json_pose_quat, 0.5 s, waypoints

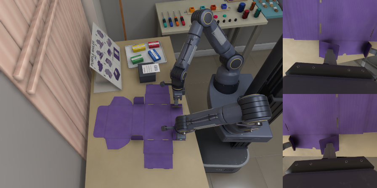R 396 28 849, -1 25 -97, 1 -97 -25, 0. L 394 218 849, 0 -26 -97, 1 -97 26, 0. Base. Camera 525 707 1928, 7 -57 -82, -100 -4 -5
{"right": {"position": [0.396, 0.028, 0.849], "rotation": [0.128, -0.992, -0.004, 0.003], "gripper": 0.000}, "left": {"position": [0.394, 0.218, 0.849], "rotation": [0.129, 0.992, 0.004, 0.000], "gripper": 0.000}, "base": [0.000, 0.000, 0.000]}

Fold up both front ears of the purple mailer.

{"right": {"position": [0.395, 0.044, 0.818], "rotation": [0.129, -0.992, -0.003, 0.002]}, "left": {"position": [0.394, 0.201, 0.817], "rotation": [0.130, 0.991, 0.005, 0.000]}}
